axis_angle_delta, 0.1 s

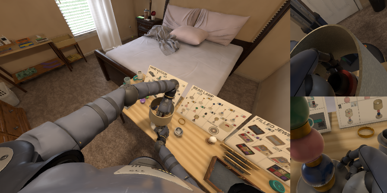R 440 -63 40, 57 40 -72, 57 -82 0, 35, tips 17 12 124, 16 81 125, 6 43 74, -10 41 65, -21 39 59. L 465 -43 237, -1 -1 -100, 96 -29 0, 49, tips 19 -14 124, 23 -78 125, 6 -78 125, -10 -43 56, -22 -42 51. Base. Camera 123 12 856, 60 10 -79, 16 -99 0

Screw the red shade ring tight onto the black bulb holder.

right position: -0.1 0.0 -0.4; rotation: 0.26 0.94 0.23 0.5; gripper: 3.8; thumb: -0.2 -0.2 0.0; index: -0.1 0.2 0.0; middle: 0.0 0.0 0.0; ring: 0.0 0.0 -0.1; little: 0.0 0.0 0.0
left position: 0.0 -0.1 0.0; rotation: 0.11 -0.13 -0.99 2.2; gripper: 3.4; thumb: -0.7 -1.8 -0.3; index: 0.0 0.9 -0.1; middle: 0.0 0.5 -0.1; ring: 0.0 0.0 0.0; little: 0.1 0.1 0.0
base: 0.0 0.0 0.0
